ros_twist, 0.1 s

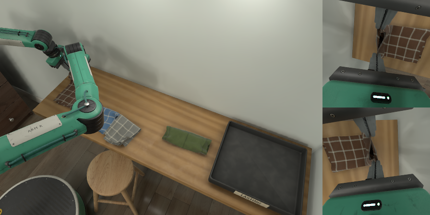R 706 -12 101, 19 28 -94, 95 19 24, 2. L 688 77 103, 25 -14 -96, -96 -14 -23, 3. Base. Camera 234 -809 927, 50 33 -80, 55 -83 0

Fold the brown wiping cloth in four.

right_twist: {linear: {x: -0.166, y: -0.027, z: 0.008}, angular: {x: -0.04, y: -0.58, z: 0.06}}
right_gripper: {position: 0.000}
left_twist: {linear: {x: -0.174, y: -0.032, z: 0.007}, angular: {x: 0.08, y: -0.55, z: -0.01}}
left_gripper: {position: 0.000}
cmd_vel: {linear: {x: 0.000, y: 0.000}, angular: {z: 0.00}}
